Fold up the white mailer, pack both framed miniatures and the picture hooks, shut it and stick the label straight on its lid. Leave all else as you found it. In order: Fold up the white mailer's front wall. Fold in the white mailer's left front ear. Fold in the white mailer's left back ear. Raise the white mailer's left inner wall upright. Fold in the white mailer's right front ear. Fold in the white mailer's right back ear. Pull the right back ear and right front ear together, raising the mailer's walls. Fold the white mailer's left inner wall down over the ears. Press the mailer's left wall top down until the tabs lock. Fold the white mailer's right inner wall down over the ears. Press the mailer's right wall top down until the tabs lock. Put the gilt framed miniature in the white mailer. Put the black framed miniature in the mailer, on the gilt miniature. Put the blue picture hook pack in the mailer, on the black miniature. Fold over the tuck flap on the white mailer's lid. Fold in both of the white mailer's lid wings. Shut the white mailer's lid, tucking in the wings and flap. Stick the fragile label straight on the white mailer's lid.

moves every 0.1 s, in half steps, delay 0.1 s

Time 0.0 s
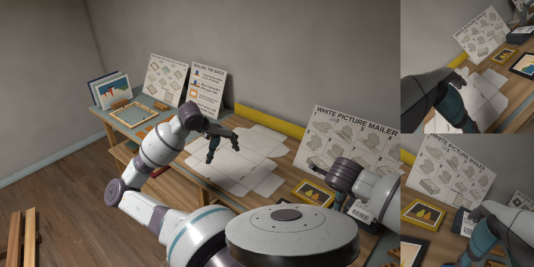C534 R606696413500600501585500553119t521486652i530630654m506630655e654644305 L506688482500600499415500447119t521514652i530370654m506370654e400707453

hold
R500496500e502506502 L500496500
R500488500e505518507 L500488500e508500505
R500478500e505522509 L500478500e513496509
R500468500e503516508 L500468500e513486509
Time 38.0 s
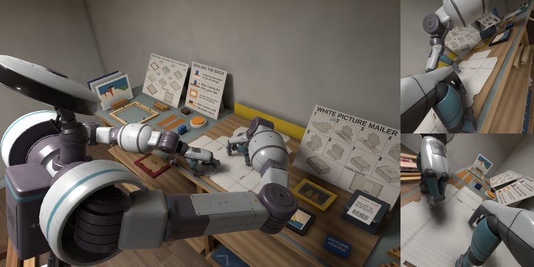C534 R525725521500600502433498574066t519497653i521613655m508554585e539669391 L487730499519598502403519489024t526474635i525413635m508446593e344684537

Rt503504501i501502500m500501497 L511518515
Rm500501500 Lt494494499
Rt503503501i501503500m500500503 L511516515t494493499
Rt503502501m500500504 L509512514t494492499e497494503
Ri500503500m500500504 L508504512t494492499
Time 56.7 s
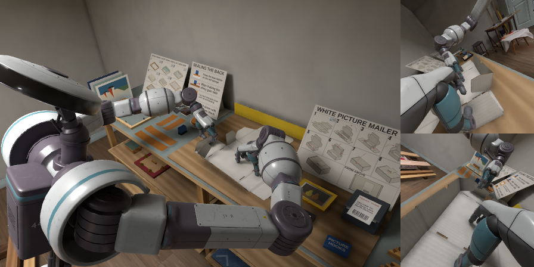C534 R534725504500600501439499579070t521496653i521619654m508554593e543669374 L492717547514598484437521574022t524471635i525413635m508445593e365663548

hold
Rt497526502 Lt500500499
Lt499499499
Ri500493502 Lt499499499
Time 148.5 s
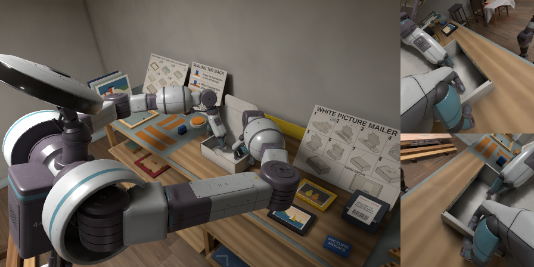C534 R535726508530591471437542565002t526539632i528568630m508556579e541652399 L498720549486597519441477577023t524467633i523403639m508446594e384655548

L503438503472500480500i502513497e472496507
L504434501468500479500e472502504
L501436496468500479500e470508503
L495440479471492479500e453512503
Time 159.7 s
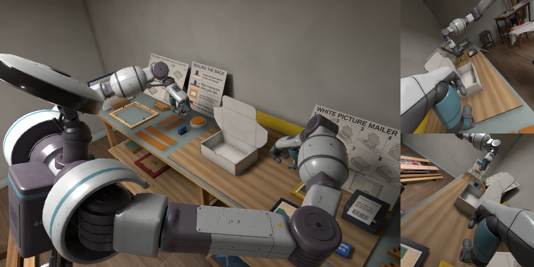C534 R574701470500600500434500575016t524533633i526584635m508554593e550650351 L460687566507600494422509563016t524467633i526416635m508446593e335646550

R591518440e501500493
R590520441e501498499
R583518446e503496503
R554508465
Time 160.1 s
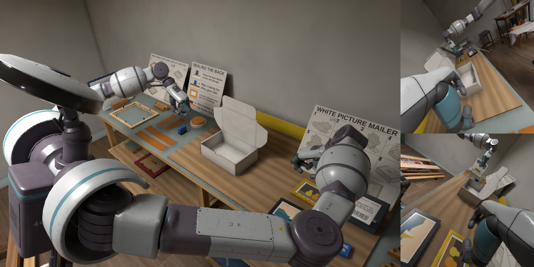C534 R593704458500600501433499575016t524533633i526584635m508554593e550650349 L460687566507600494422509563016t524467633i526416635m508446593e335646550

R519506488
R500500503499498499500
R497498503
hold
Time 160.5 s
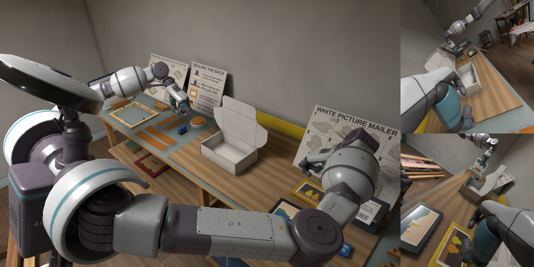C534 R595705456500600500433500574016t524533633i526584635m508554593e550650350 L460687566507600494422509563016t524467633i526416635m508446593e335646550

hold
hold
R499500499
hold
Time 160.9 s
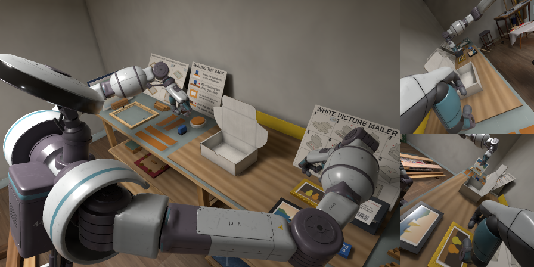C534 R595705456500600500433500574016t524533633i526584635m508554593e550650350 L460687566507600494422509563016t524467633i526416635m508446593e335646550

R499500499
hold
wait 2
Rt500499502i500503502m500501501
Rt500485513i499521507m499506514
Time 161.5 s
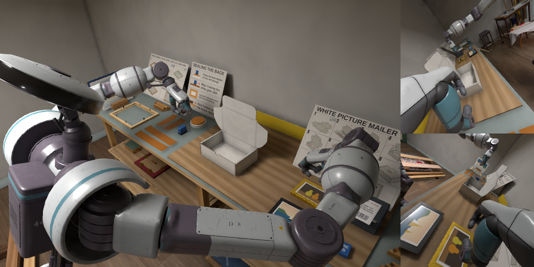C534 R595705456500600500433500574017t524532634i526585636m508554593e550650350 L460687566507600494422509563016t524467633i526416635m508446593e335646550

Rt500459517i500547506m497534541
Rt496437503i503556499m497572542
Rt496443485i505545491m498592521
Rt496465482i504530488m500570498
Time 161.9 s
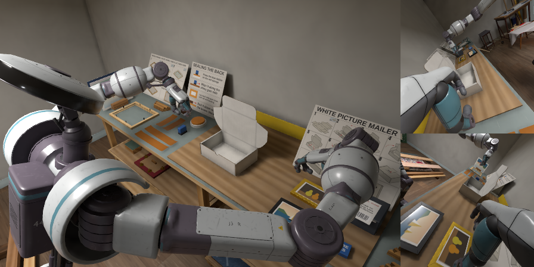C534 R595705456500600500433500574119t521470644i528644638m505624641e550650350 L460687566507600494422509563016t524467633i526416635m508446593e335646550

Rt500486487
Rt501496494i501507496m501512494
Rt501498497
R500516500t500504502i500497504m500497504
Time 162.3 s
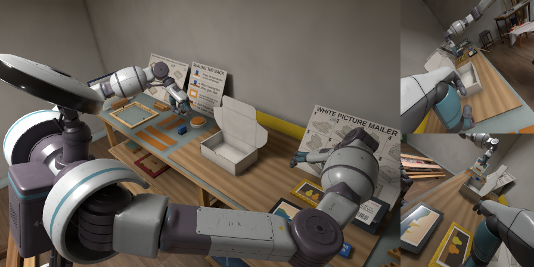C534 R595705456500600500433500574119t521456630i530660631m506659631e550650350 L460687566507600494422509563016t524467633i526416635m508446593e335646550

R500544497t500506504i500495505
R500564494500502500500t500505504i500495505m500496505
R501564496t500505504i500495503m500498501
R501556499t500499500i500499501m500499501
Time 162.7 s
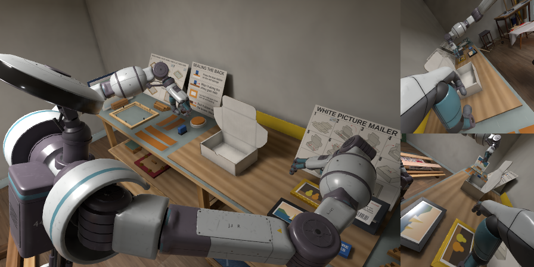C534 R595716455500600500434500575119t521462635i530654636m506655637e549655350 L460687566507600494422509563016t524467633i526416635m508446593e335646550

R499548499t500501500i500498501m500498501e496512504
R499542499t500499500i500501500m500500501e497508503
R501536499
R499534499
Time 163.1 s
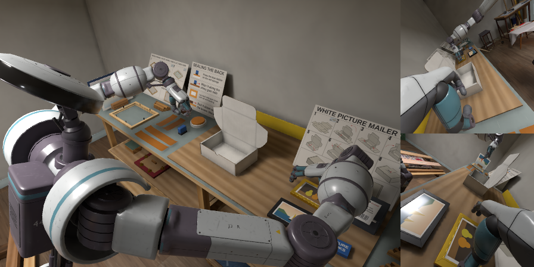C534 R595725455500600500434500575119t521462635i530654637m506654638e548657351 L460687566507600494422509563016t524467633i526416635m508446593e335646550

hold
R501502501
hold
hold
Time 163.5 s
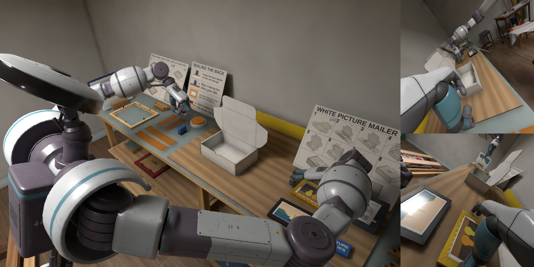C534 R595727455500600500434500575119t521462635i530654636m506655638e548658351 L460687566507600494422509563016t524467633i526416635m508446593e335646550

hold
Rt500501502i500497502m500497502
Rt500506505i500493505m500494505
Rt500509507i500491508m500491507
Rt500511507i500490508m500490508
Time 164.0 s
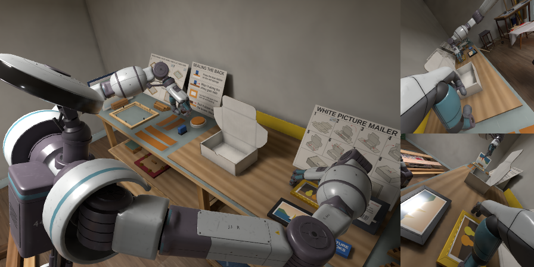C534 R595727455501600500434500575119t521467640i529648641m506649643e548658351 L460687566507600494422509563016t524467633i526416635m508446593e335646550

Rt500508505i500489508m500489508
Rt500505503i500489507m500489507
Rt500493497i500498501m500499501
Rt500502501i500493502m500498499
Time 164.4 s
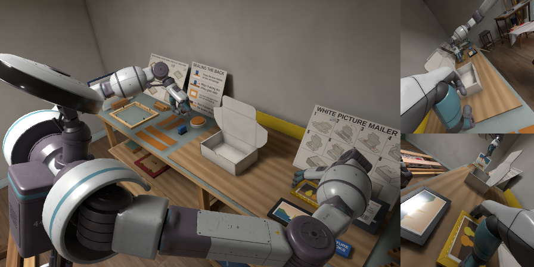C534 R595726455500600500433500575119t521471644i529640649m506639650e548658351 L460687566507600494422509563016t524467633i526416635m508446593e335646550

Rt501516506i500486503m500495499
Rt501526509i500479505m500489501
hold
Rt500530508i499475507m500486504
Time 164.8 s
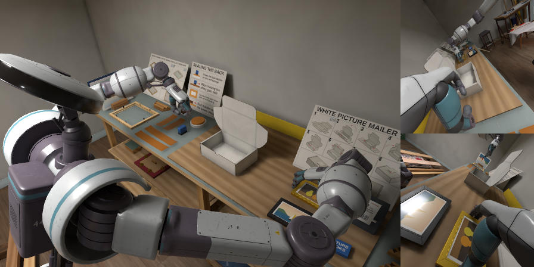C534 R595727455500600500434500575119t522472645i530637648m506638649e548658351 L460687566507600494422509563016t524467633i526416635m508446593e335646550

Rm500486504
hold
hold
R500466500
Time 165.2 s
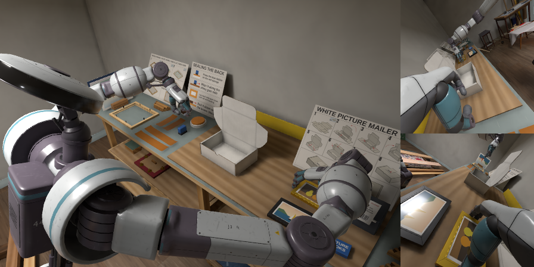C534 R595727455500600501434499575119t522473645i530637649m506637650e548658351 L460687566507600494422509563016t524467633i526416635m508446593e335646550

R500428500
R499402501
R489406498e509460484
R467414500e507464471
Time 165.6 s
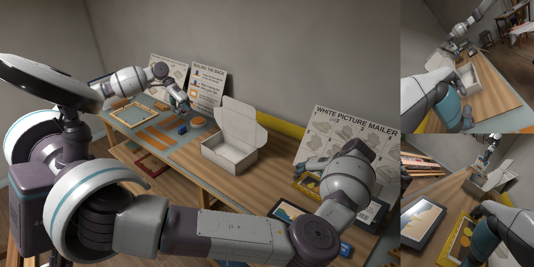C534 R594710455501600500434500575119t523473645i529637649m506637650e549652348 L460687566507600494422509563016t524467633i526416635m508446593e335646550

R443426502e503472462
R421452512e498486463
R408468527e498494476
R406490546t498529508i500475507e500504500
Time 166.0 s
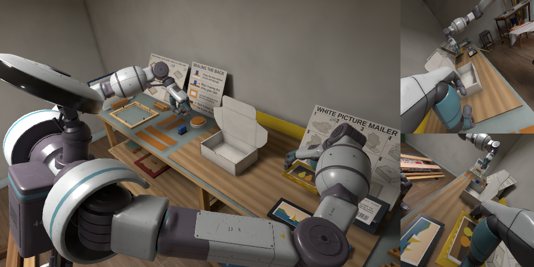C534 R579698457501600500434501575119t523473645i529637649m506637650e549648341 L460687566507600494422509563016t524467633i526416635m508446593e335646550

R414496565e502508524
R421502577e503510541
R426502581e502510551
R428504581e501510555
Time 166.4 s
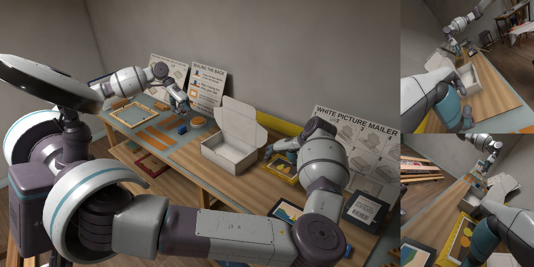C534 R562699472501600500434501575119t522472645i530637650m506637650e550650348 L460687566507600494422509563016t524467633i526416635m508446593e335646550

R426504581e500510559
R427504580e498510561
R427504580e497510562
R427504580e496508567
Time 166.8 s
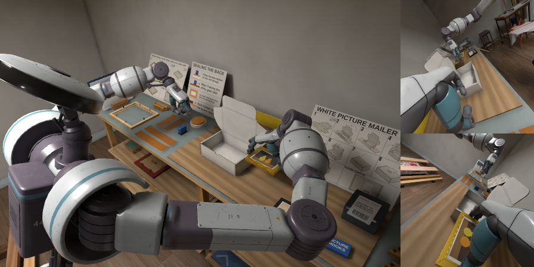C534 R547699489501600500434501575119t522472645i530636650m506637650e549651362 L460687566507600494422509563016t524467633i526416635m508446593e335646550

R426504581e493508570
R427504582e490506573
R427504580e487506573
R428502581e485504576
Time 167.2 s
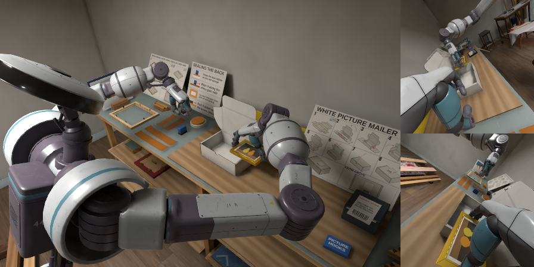C534 R531701506500600500434501575119t522472645i530637650m506637650e547653377 L460687566507600494422509563016t524467633i526416635m508446593e335646550

R427502580e482504576
R427506580e478504577
R431510575e476506573
R450530554
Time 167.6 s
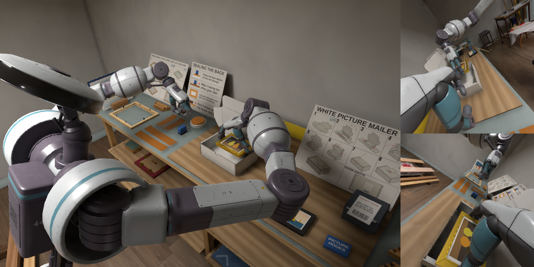C534 R516701523500600500433500575119t522472645i530637650m506637650e543653394 L460687566507600494422509563016t524467633i526416635m508446593e335646550

R473556529
R491572510
R499572501
R500566497e493528499
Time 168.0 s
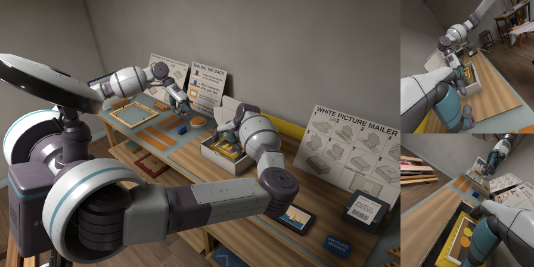C534 R512715527500600500434500575119t522472645i530637650m506637650e539661397 L460687566507600494422509563016t524467633i526416635m508446593e335646550

R501554499
R500544500
R500538500
R500520500
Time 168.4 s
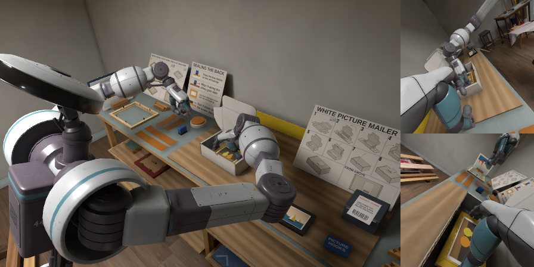C534 R512725527500600500434500575119t522472645i530637650m506637650e538665397 L460687566507600494422509563016t524467633i526416635m508446593e335646550

R501506499
hold
hold
Rt504524508i499481505m500490502
Rt498507503i500494502m500497501
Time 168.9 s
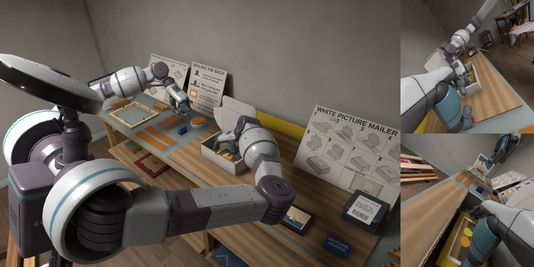C534 R512725527500600501433499575119t522472645i530637650m506637650e538666397 L460687566507600494422509563016t524467633i526416635m508446593e335646550

Rt499500500i500501500m500501500
Rt499500499m500501499
R500506500t499499499i500500499
Ri500500499m500500499
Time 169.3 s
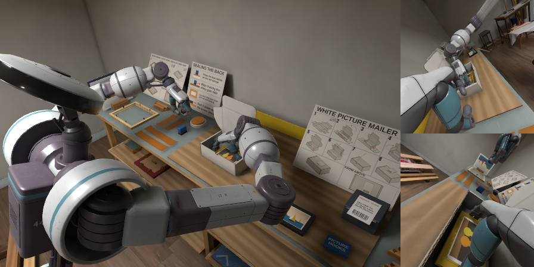C534 R512726527500600501434499575119t522470644i530639649m506639649e538666397 L460687566507600494422509563016t524467633i526416635m508446593e335646550

Rt499497498i500502498m500503498
Rt498495495i500508493m500509494
Rt497493494i500510492m500511492
R500500500t500498498i500507495m500509494
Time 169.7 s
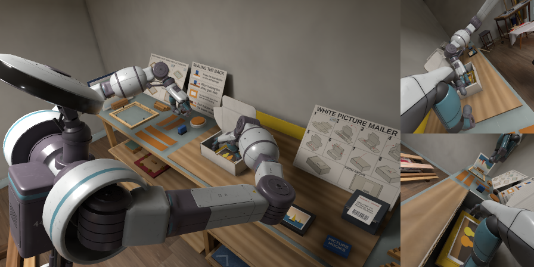C534 R512726527500600501434500575119t520464639i530646642m506646644e538666397 L460687566507600494422509563016t524467633i526416635m508446593e335646550

Rt501502501m500503498
Rt502503502
hold
hold
R500468500
